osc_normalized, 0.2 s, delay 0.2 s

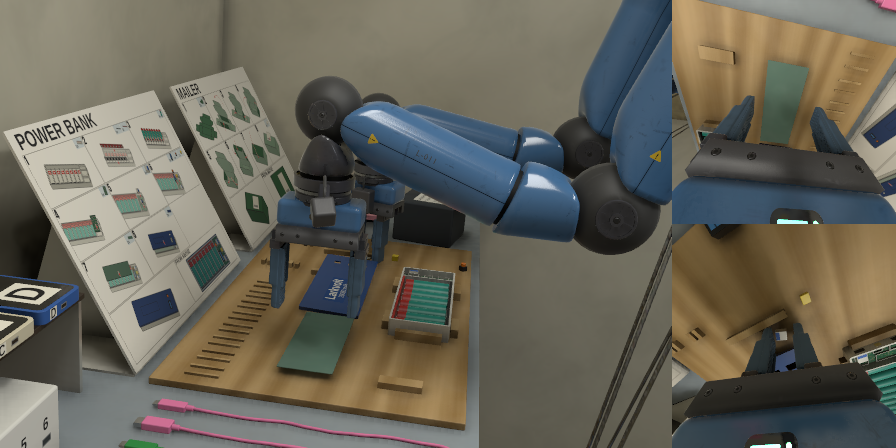R 496 -174 26, 0 0 -100, -95 30 0, 28. L 511 206 84, 0 0 -100, 100 0 0, 79. Base. Camera 359 1089 435, 14 -95 -28, -98 -17 7

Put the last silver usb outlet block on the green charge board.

[0.000, 0.000, 0.000, 0.000, 0.000, 0.000, 0.75, 0.000, 0.000, 0.000, 0.000, 0.000, 0.000, -0.69, 0.000, 0.000, 0.000]
